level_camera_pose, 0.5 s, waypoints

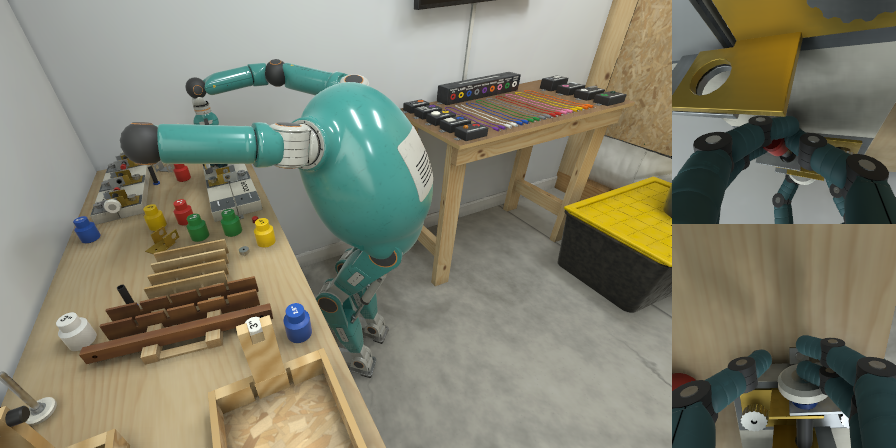R -523 520 1306, 0 100 1, 92 0 39, 19, tips 0 -19 146, 12 18 147, -12 18 147. L -462 528 1181, 9 72 68, -99 16 -4, 0, tips 0 7 143, 12 3 140, -12 -18 148. Base. Camera 1443, -4 57 82, 100 7 0
R369630576500600501592500539019t500500500i500500500m500500500 L385632545509572568401516496000t500500500i500500500m500500500 B500500500

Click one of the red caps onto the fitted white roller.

R368630578499600501593500538020i500501500m500499500 L385632545509572568401516495000t500481489i500504499m500527489
